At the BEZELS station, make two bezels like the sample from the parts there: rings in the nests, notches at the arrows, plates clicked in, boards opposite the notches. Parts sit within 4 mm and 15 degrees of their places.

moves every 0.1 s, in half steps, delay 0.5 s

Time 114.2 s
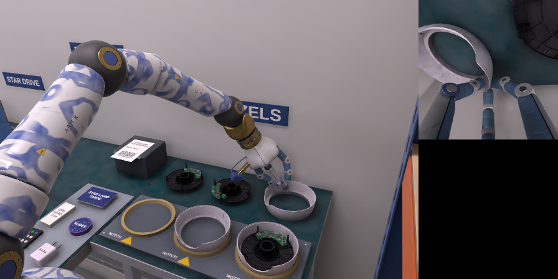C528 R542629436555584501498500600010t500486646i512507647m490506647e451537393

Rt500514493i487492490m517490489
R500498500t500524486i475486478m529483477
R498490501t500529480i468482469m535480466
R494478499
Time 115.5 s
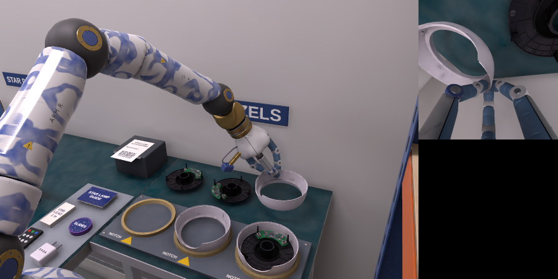C528 R536620435555584505491500600000t500492646i505503645m495504646e444525388

R390490480498470501500
R390496480498468501500
R391498481500468500500
R391500481500468500500
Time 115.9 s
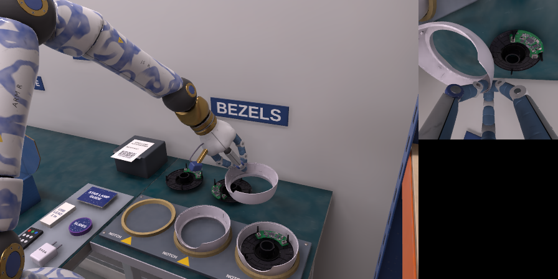C528 R515612432552583517470500595000t500492646i505503645m495504646e431510377

R390504480498468501500
R391512481498468501500
R394518482500468500500
R402530483500472500500
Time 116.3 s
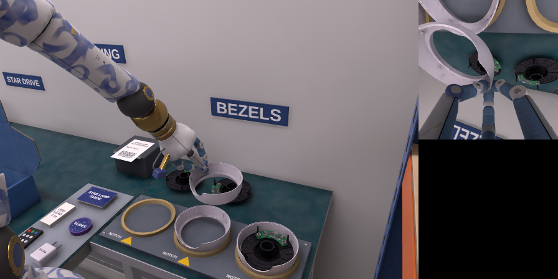C528 R487610427546584530445500584000t500492646i505503645m495504646e420501365

R418538484498476501500
R443536489498482501500
R467528494498490501500
R486516498501496502500t500524483i472483473m531482469
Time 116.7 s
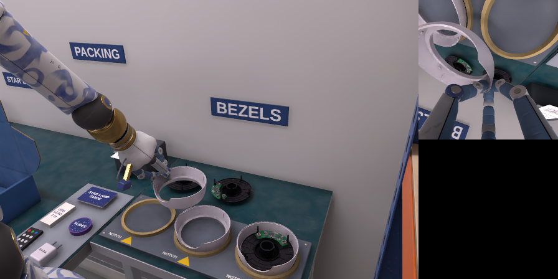C528 R466610424539584539429500570000t500492646i505503645m495504646e410497354

R496506498
hold
hold
Ri471483472
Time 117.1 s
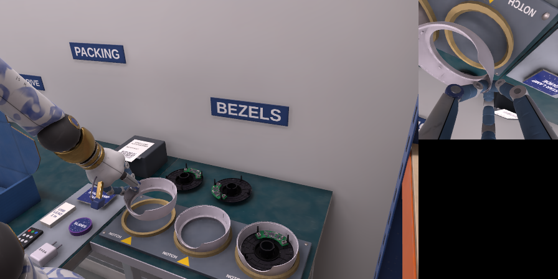C528 R445618421530584546416501554000t500494644i503502644m497502645e400500353

hold
Rt500523483i473484474m532482469
R500500500t500519487i478486480m526485476
Rt500513490i483489484m520488481
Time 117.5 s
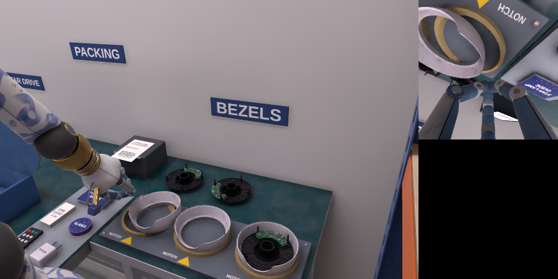C528 R443620420529583547415500552000t500493645i504502644m496502646e398501354

Rt500500496i499498495m503498493
Rt500486501i515507502m487507500
Rt500483502i519510504m482510502
Rt500487503i516509504m484509503
Ri508505502m491505502
Rm498502501
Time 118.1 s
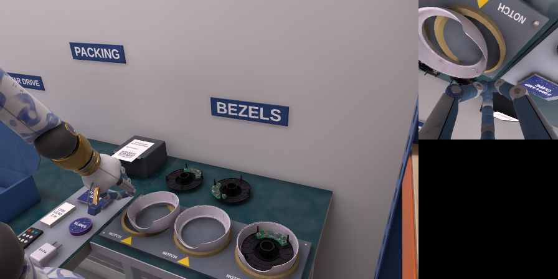C528 R443620420529584547415500552000t500492645i504502644m495502646e398501354

Ri500501500
R502502499499500498500t500501500i499500500m501500500
R504504495497498495500m501500500
R507506490495496493500i499500500m501500500
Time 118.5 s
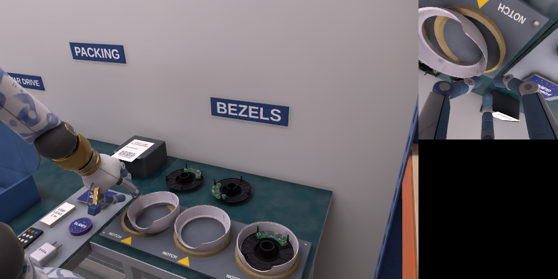C528 R443620420529584547415500552025t500478646i518508645m483508646e398501354

R511508488495496489500i499500500
R510510490495498489500m501500499
R507508493496498491500t500501500i499500500m502500499
Ri499500500
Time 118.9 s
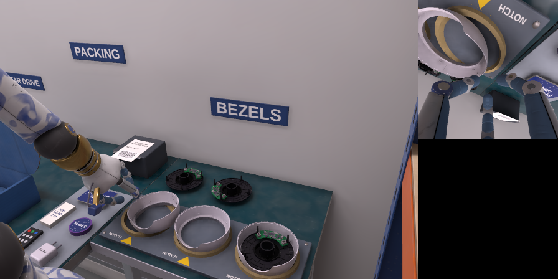C528 R443621420529584547415500552034t500476647i522512646m478511647e398501354

R500500497m501500500
hold
hold
R502502499t500501500
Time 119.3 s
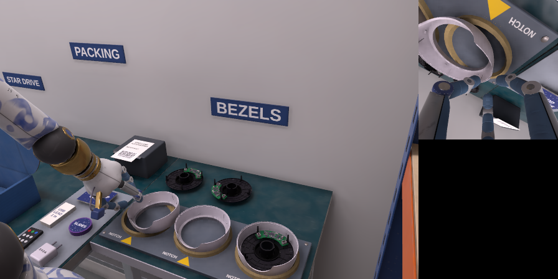C528 R446623418534583544414509550031t500477646i521511646m479511647e393504355

R502506499t500505500i496498500m504498500
R500508500497500500500
R500510500t500505500i496498500m504498500
R502510499t500505500i496498500m504498500
R502510499t500505500i496498500m504498500
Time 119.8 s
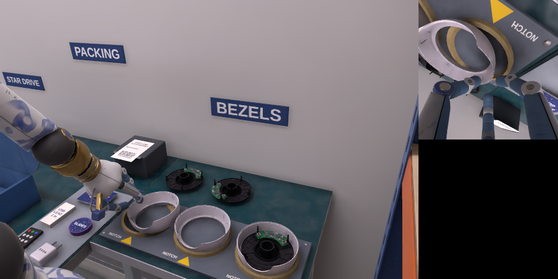C528 R446623417535583544414510550030t500477646i520511646m480511646e392504356

R500510500499500498500t500505500i496498500m504498500
R500510500t500505500i496498500m504497500
R500508500t500505500i496498500m504497500
R502506499t500505500i496498500m504497500
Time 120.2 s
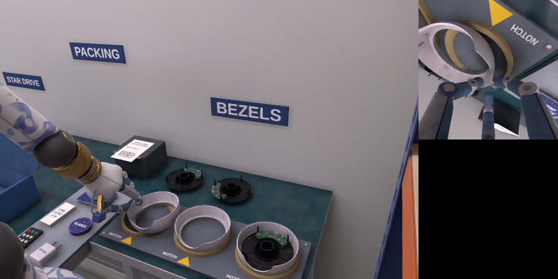C528 R446625417535583543414511549021t500482646i517510646m484510646e391506357

Rt500501500i496497500m501500500
Rt500499500i496497500
Rt500507497i493496496m508495496
R501500502t500519489i480488485m522486485
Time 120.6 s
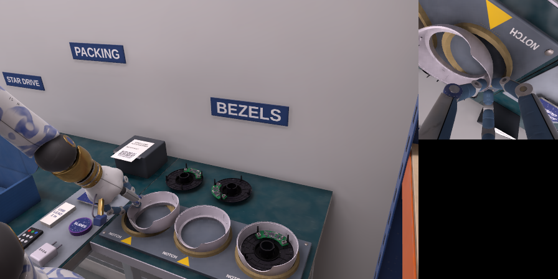C528 R446627417536583542414512549011t500489646i513507647m488507647e390508359

Rt500524485i476485479m527484479
Rt500523485i479485481m522484481
Rt500523485i479484482
Ri479484481m521483481
Rt500524484i479483481m524483478
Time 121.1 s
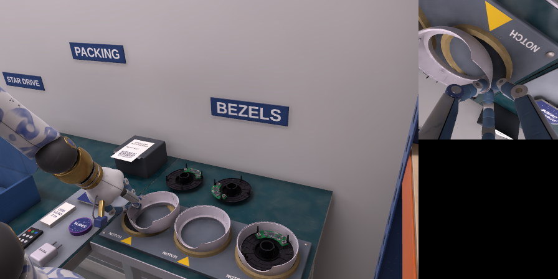C528 R446628417536583542414512549004t500491647i507505647m491506646e389508360

Ri478483480
Rt500525483i477482479m525482477
R500496500t500526482i477482478m526482475
R498490501i474483476
R498486504502506503500i473483475m527482474
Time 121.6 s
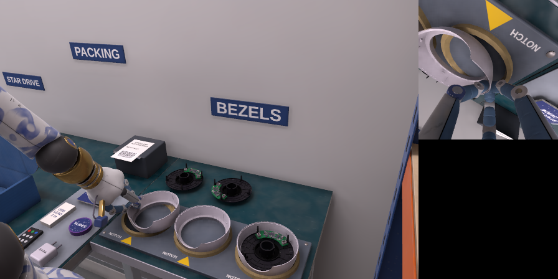C528 R446628417536583542414512549000t500493646i505505644m496505645e390508360

R497486510503512505500t500527481i473482473m527481473
R494488516506516508500i472482473m528481472
R492490520507520510500t500528480i471482472
R494492519506518508500m529480471
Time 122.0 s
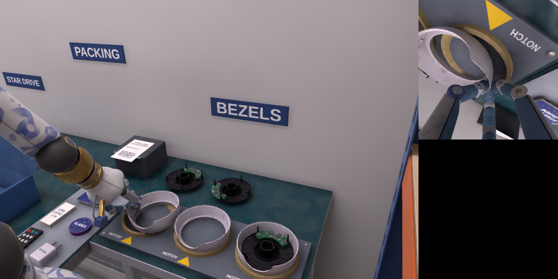C528 R446627417536583542414512549000t500493646i505505645m496505645e390508360

R495494513505512507500t500528479i471481470m529480469
R497496507502506503500t500529479i470481470m530480469
hold
hold
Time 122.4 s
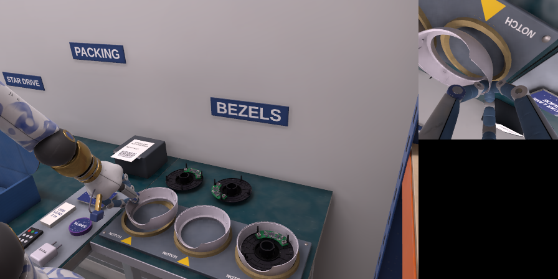C528 R446625418536583542417509555000t500493646i505505644m496505645e392506358

hold
R497504500497502500500
R496508501496504498500
R496516501495504496500
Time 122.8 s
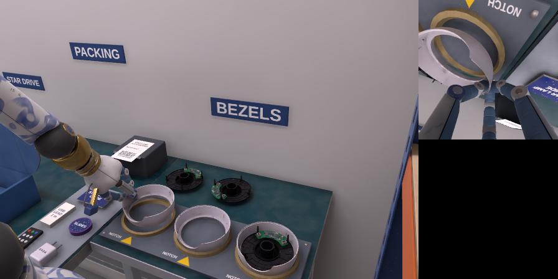C528 R444623422536584541423501564000t500493646i504505644m496505645e393505358

R496520501
R497518500499502498500
R500512500
R500506500
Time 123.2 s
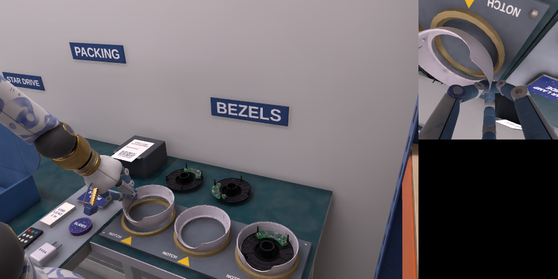C528 R444624422536584540424502565000t500494646i504505644m496505645e393505358

Rt500528479
hold
hold
R500500500
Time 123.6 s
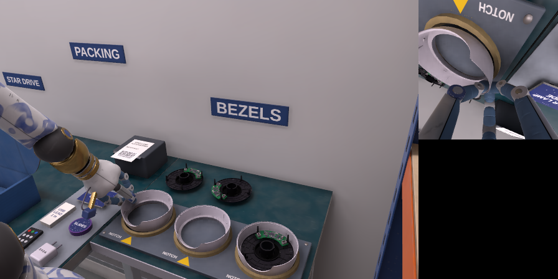C528 R443628422539584537425505566000t500494646i504505644m496505645e389509361

hold
hold
hold
R500500500
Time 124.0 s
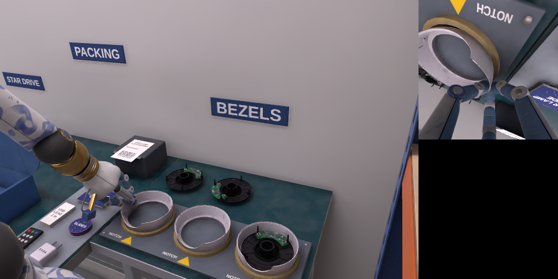C528 R443628422539584537425505566000t500494646i504505644m496505645e389510362

hold
Ri472480471m529480469
Ri473480471
Rt500520486i480485481m521485480
Rt500506497i496495496m504495496
Rt500499500i504500500m496500500
Rt500498500i505501501m495500501
Ri506501500m494500500
Rt500499499i506501500m494501500
Rt500494500i507503501m492503501
Rt500486500i512506502m487506502
Rt500486500i512506502m488505501
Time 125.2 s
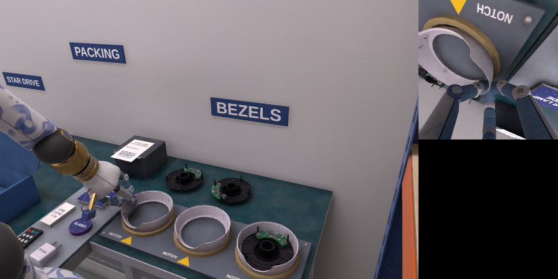C528 R443628422539584537425505566000t500492646i504506644m495506644e389509361

Rm492504501
Rt500496500
Rt500499501i501500501
R500496500m501500500
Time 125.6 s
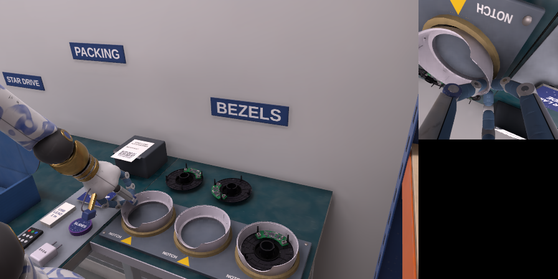C528 R443628422539584537425505566013t500487646i513508644m487508645e389509362

R499486498m501500500
R497474495
R494458492
R494452495500498503500i499500500m501500500
R504468502500494507500
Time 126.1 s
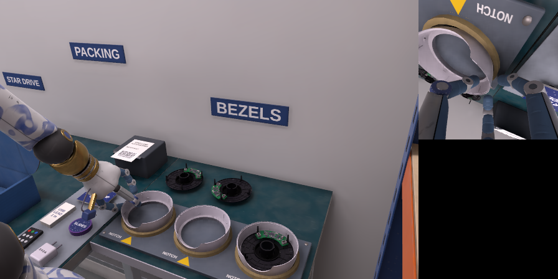C528 R443628422539584537425505566036t500475646i523513646m477513647e389509362

R515490511504490512500
R528500522506484515500
R535500529509478516500
R548500540510472510500
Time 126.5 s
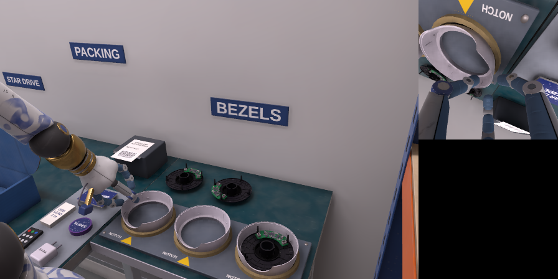C528 R443623421539584537425505566035t500475647i523512647m478513647e390506356

R561504555508464501500
R569508564503462493500
R571512565494466487500
R561516555484472487500
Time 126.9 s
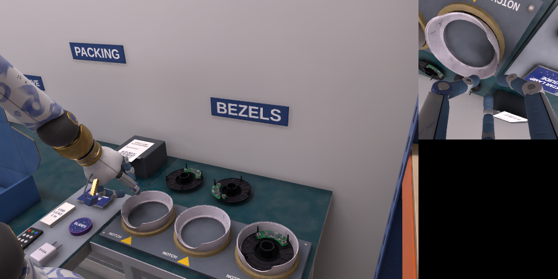C528 R444619422531586541421499562034t500475647i522512647m478513646e404499355

R546510541480480492500
R536502531480486497500
R530502528477486499500
R527506532468486503500
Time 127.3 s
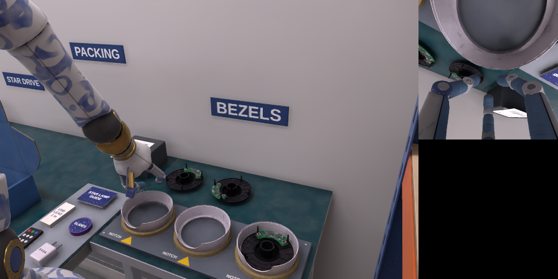C528 R457619435517584551408494539034t500475647i522512647m479513646e428499362

R529508534460486509500
R526508530456486514500
R522508524459486514500
R516508516468490513500
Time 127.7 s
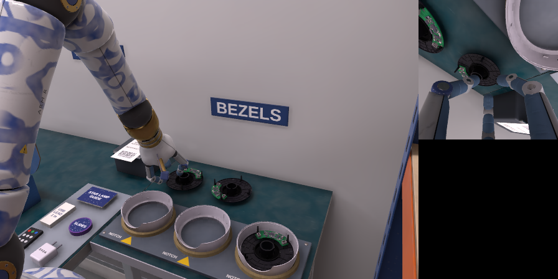C528 R468621444516589542403506524034t500475647i522512647m479513646e451505364

R509506509480496509500
hold
hold
hold
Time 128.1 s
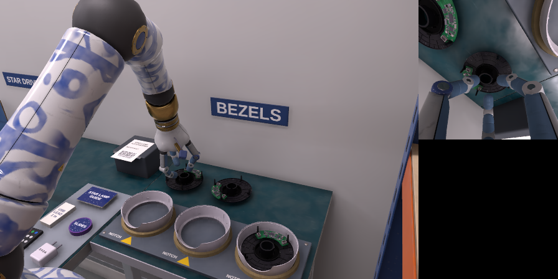C528 R474623450507598516401505512034t500475647i522512647m479513646e469519370

hold
R500506500499514498500
R497512500499528498500
R496518501500530500500
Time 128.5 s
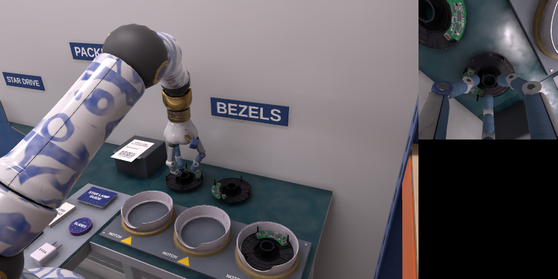C528 R477624452499600500400499507034t500475647i522512647m479513646e472529377

R497522500500524500500
R497520500
R500514500502504499500
R500508500
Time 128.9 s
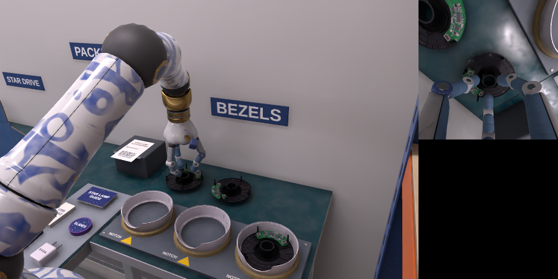C528 R477624452500600500401500511034t500475647i522512647m479513646e471529378

R500502500500500500500
R500500500
hold
Rt500503500i497499500m502499500
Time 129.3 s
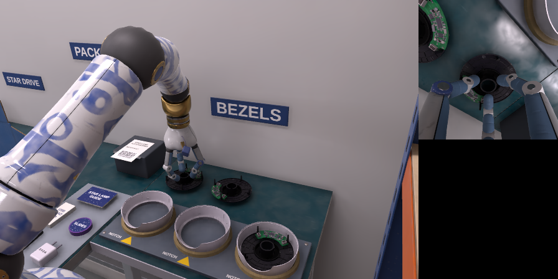C528 R476628452500600499404500527034t500475647i522512647m479513646e470530379

Rt500506500i496498500m504497500
Ri496497500
Rt500506500i496497500m504497500
Rt500502499i498499499m501499499
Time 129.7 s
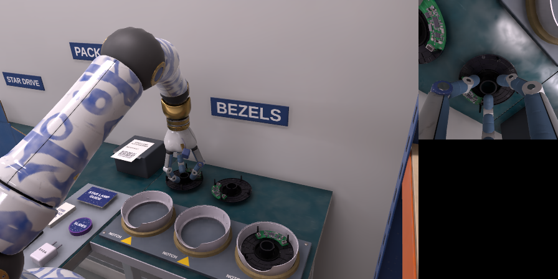C528 R476630452500600500404500528034t500475647i522512647m479513646e470531380

Rt500513494i484491492m515491492
Rt500524486i471483480m529483480
Rt500530481i464479470m536479471
hold
Ri465480471
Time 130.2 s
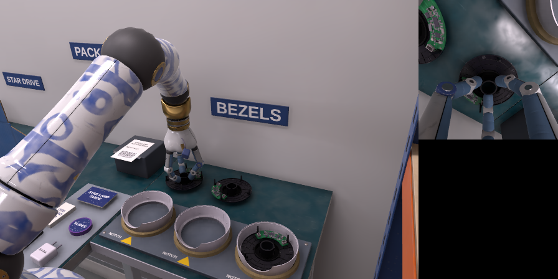C528 R476630452500600500404500528027t500480647i519511647m481511647e470531380

R500498500i465481472
R499490498t500527483
R498476497504500499500i462486473
R495458489514496495500
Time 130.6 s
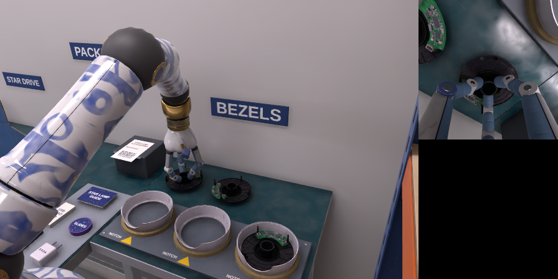C528 R476630452500600500404500528022t500482646i517510646m483510646e471531380

R490442475523490491500t500525485i461488473m534477471
R480436458534484486500
R472442439539478482500i461489472
R463450423533472481500
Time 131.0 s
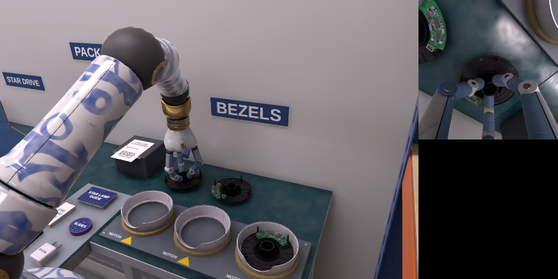C528 R476629452500600500404500528021t500485645i519505645m484511646e470530379

R455462412522468482500
R451476407500464490500
R451490407477464499500t500524485i461488472
R460512418457466506500
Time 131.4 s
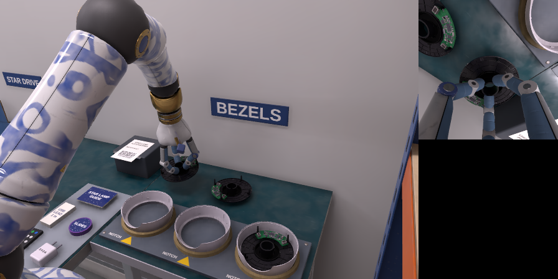C528 R474618447507598517402503521021t500485644i518506645m483511646e467515367

R465530434449470511500t500523486i464484472m539484471
R474534457455480512500t500518489i472471473m543496472
R485530476470490509500t500512493i492481491m526499486
R493518490485496506500i496484495
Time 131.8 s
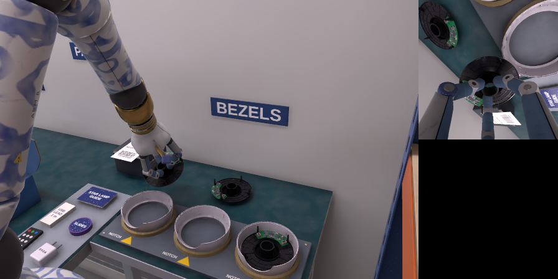C528 R465609430512593535401513500020t500485644i517509645m481509646e453497347

R498506497t500487510i521499516m497516510
Rt500493509i519498515m500514508
R500500500t500496507i517498512m503513506
Ri508496506m507506501
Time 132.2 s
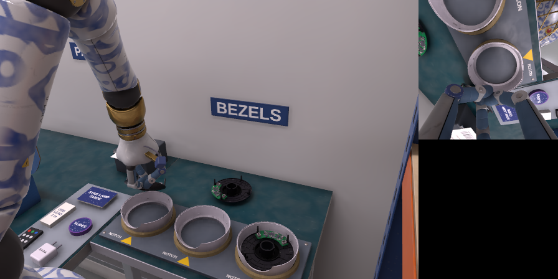C528 R458613415504599510403506477002t500500637i489507630m491491636e459500348

Rm507500499
Rt500503499i501498500m503500499
Rt500504498i500497499m504499498
Rt500506497i498496497m505498497
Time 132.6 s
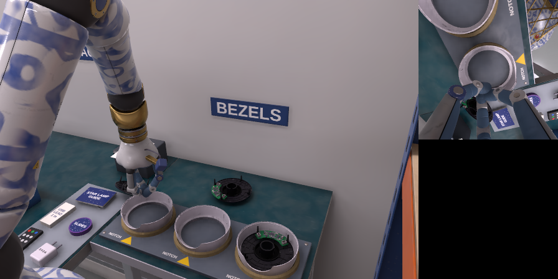C528 R456617413500600500403500474002t500494644i496506641m487497645e462502351

Ri497495497m506498497
R496498505500508500500t500503498i499497498m504499498
R493494515497520500500t500493499i507501500m496503499
R486494529493538497500t500484499i514505500m489507499
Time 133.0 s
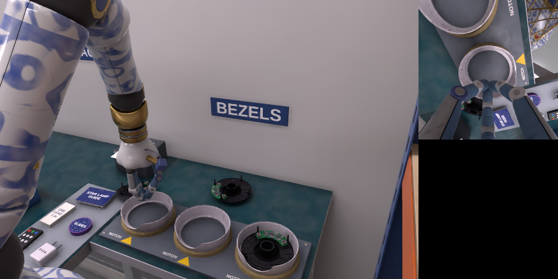C528 R456617413500600500403500474000t500493648i505506647m491504648e462502351

R479498547492558496500t500482500i516507501m487508500
R473504556491572494500
R472508561491580494500i506503500
R471512562491582491500
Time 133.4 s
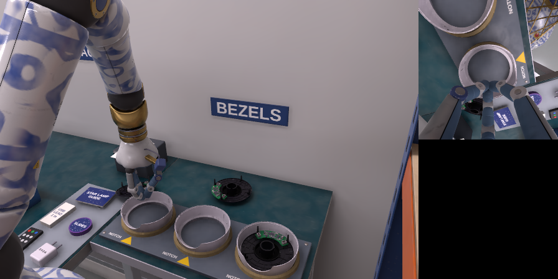C528 R456617413500600500403500477000t500494647i505506646m491504647e462502351

R469514564492584489500
R471518562491580487500
R473522558492576486500
R479524547495562489500
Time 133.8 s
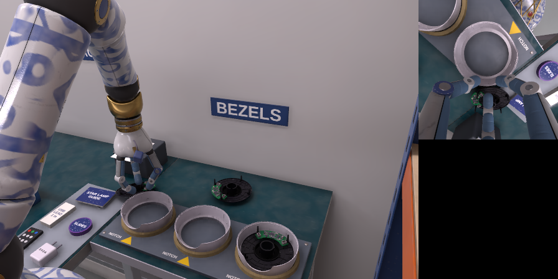C528 R451616424501600493403503523032t500476647i520512647m479512647e459506361

R486518532497542492500
R493512517499524496500
hold
R500500500
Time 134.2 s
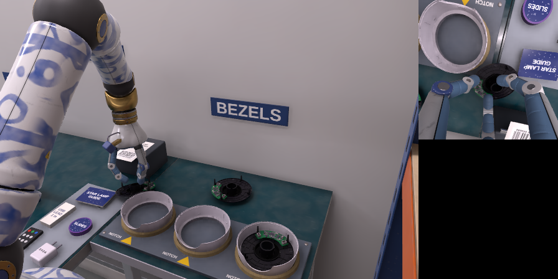C528 R445620437502599485435513575034t500475647i521512646m478512647e452514376

hold
hold
R502502499
R500504497497498500500
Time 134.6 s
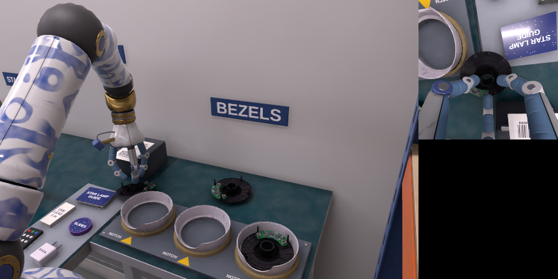C528 R442623443502598482459518589034t500475647i521512646m478512647e447521385

R502510496493496500500
R502514496492494499500e506518513
R502516496494494499500
R501516494
R499512496
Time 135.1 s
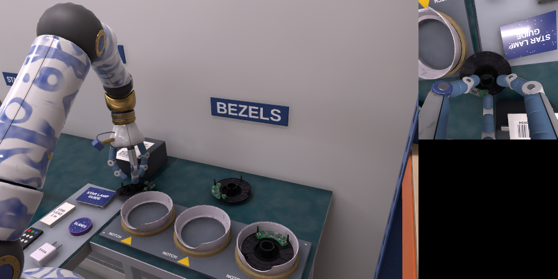C528 R442623443502598482459517589034t500475647i521512646m478512647e447521384

R500510497
R500506497
hold
R500500500
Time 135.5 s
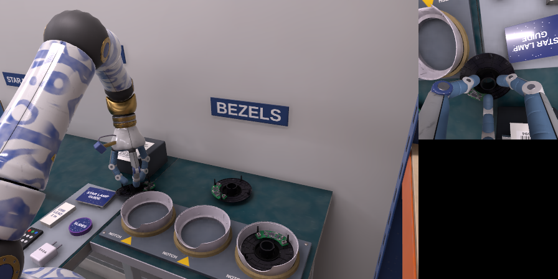C528 R442626442504597477456522587034t500475647i521512646m478512647e448524387

hold
Rt500501500m501500500
Rt500506500i496498500m505497500
hold
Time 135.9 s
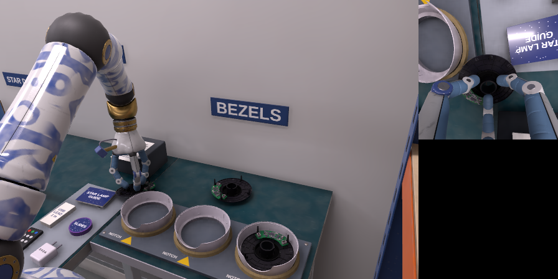C528 R443628441504597477455522587034t500475647i521512646m478512647e448525387

Rt500506500i496498500m505497500
Rt500506500i496497500
Rt500508497i491495496m510494495
Rt500519490i477487486m524486485
Rt500528481i466480472m535479471
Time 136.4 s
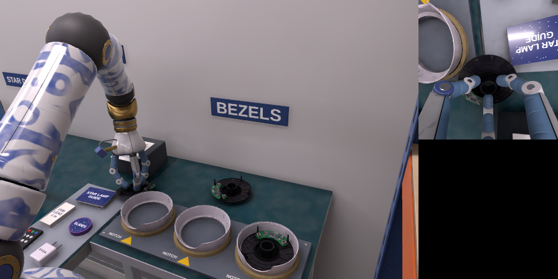C528 R443628441504597477455522587029t500478647i520512647m480511647e448525387

Rt500530480i465479470m537479469
Rt500528481i465479471
Ri466480472m536479470
Rt500522487i471483480m530482478
Rt500519489i474485483m527484482
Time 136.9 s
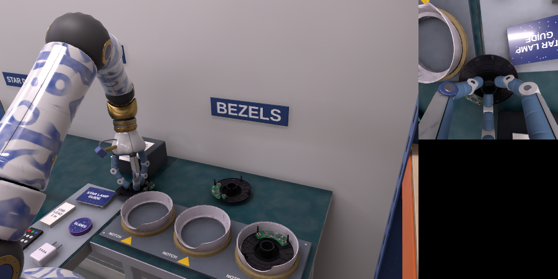C528 R443628441504597477455522587023t500482647i517510646m483510647e448525387

R500496500
R499490498504500499500t500520489
R501482494517500503500
R502478489531500505500
